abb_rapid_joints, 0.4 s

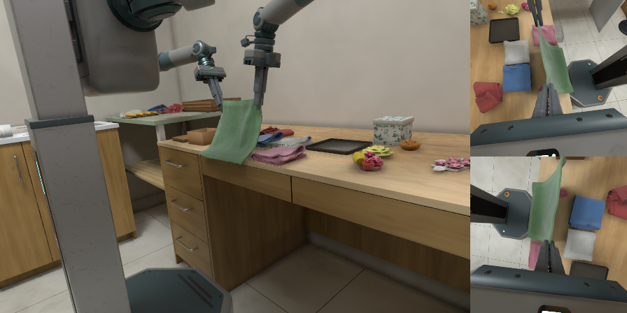R joints 102 36 -107 122 100 -70 -8, 474 -107 915, -10 13 -99, 99 1 -10, 3. L joints 77 52 -80 124 98 -67 -21, 474 121 915, -9 -50 -86, -100 2 9, 3. Torso joints 667. Base. Camera -209 -832 962, 59 77 -23, 78 -62 -9
T_ROB_R: MoveAbsJ [101.5,35.9,-106.5,121.8,99.8,-69.9,-8.0], vmax, fine, tool0;
T_ROB_R: g_MoveTo 3.0;
T_ROB_L: MoveAbsJ [76.8,52.0,-80.4,123.9,98.3,-67.1,-21.4], vmax, fine, tool0;
T_ROB_L: g_MoveTo 3.3;
Set_torso [667.4];
Set_base [0.0,0.0,0.0];

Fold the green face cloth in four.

T_ROB_R: MoveAbsJ [97.4,34.0,-107.4,112.4,99.5,-69.6,-15.4], vmax, fine, tool0;
T_ROB_R: g_MoveTo 3.4;
T_ROB_L: MoveAbsJ [74.4,48.7,-81.6,113.7,99.4,-67.0,-29.6], vmax, fine, tool0;
T_ROB_L: g_MoveTo 3.7;
